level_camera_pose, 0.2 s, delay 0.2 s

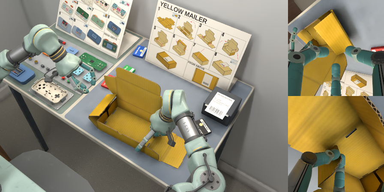R 44 978 606, -22 97 10, -94 -24 23, 59, tips 0 -1 142, 86 50 137, -3 12 144. L -217 858 743, 53 82 -21, -68 56 46, 34, tips 0 28 146, 20 -12 145, -20 -12 145. Base. Camera 1015, 0 78 63, 100 0 0
R511745401478597510406476523059t500500500i500500500m500500500 L446714436553582479432556546034t500500500i500500500m500500500 B500500500

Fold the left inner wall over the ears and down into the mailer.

R511745402478597510406476523062t500512492i499500500m509484492 L448723435553582479432556547044t500503501i506497502m494497502
